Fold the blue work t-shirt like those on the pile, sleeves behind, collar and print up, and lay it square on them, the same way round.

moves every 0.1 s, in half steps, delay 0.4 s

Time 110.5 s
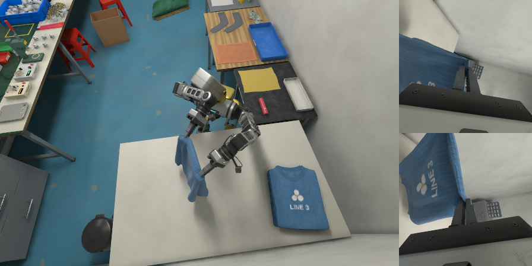C561 R477702355446537425460410484005e464716443 L496702309426543448459410483007e564733377

R503500500 B530502571
B530502571
B528502568
B526502561
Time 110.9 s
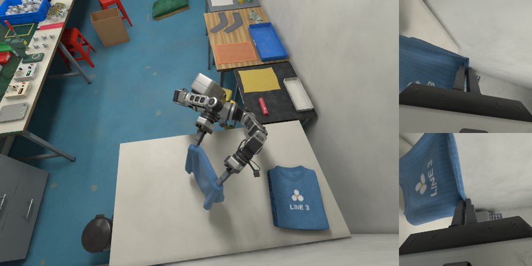C561 R494702339460538416463410477005e467716420 L521702297437543436463410476007e579733375

B521501550
R497500500 L497498500 B516500538
R496498502 B510500524
L497498500
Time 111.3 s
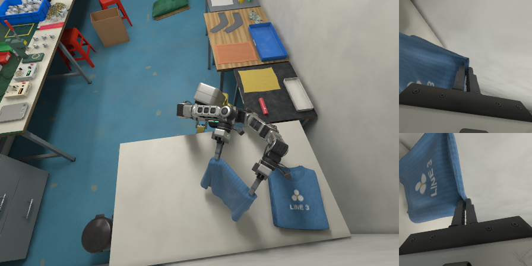C561 R516702325477538410468410470005e473716403 L550702289450543425468410470007e590733376

L497500500
R497498503
hold
L501500498
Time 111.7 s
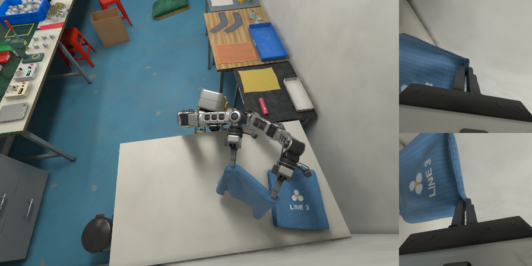C561 R531702318488538408472410467005e478716390 L569702286459543420472410466007e598733378

R500500500
hold
hold
hold
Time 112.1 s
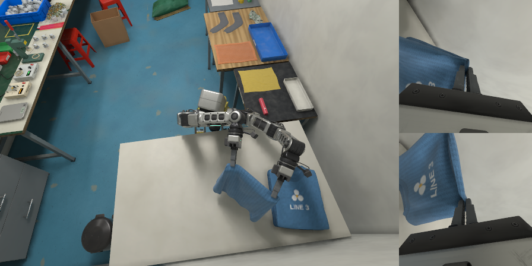C561 R531702319488537408472410467005e478716390 L569702287459543419472410466007e598733378

hold
L500500500 B500500505
B500500516
B500500529
